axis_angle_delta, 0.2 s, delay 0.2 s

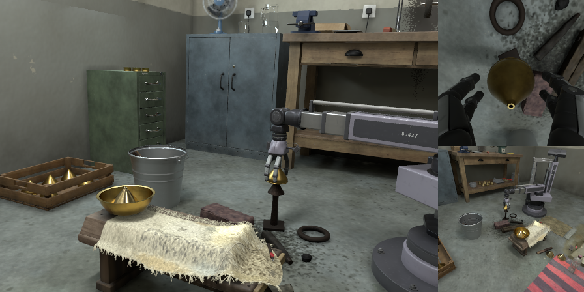R 383 -524 231, 0 0 -100, 74 67 0, 106, tips 18 -61 147, 18 61 147, -18 61 147, -18 -61 147. Camera 1055 792 662, -29 -93 -21, -96 29 3

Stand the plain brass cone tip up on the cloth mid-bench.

position: 0.0 0.0 -1.3; rotation: 0.42 -0.91 -0.04 0.1; gripper: 10.6; thumb: 0.0 0.0 0.0; index: 0.0 0.0 0.0; middle: 0.0 0.0 0.0; ring: 0.0 0.0 0.0
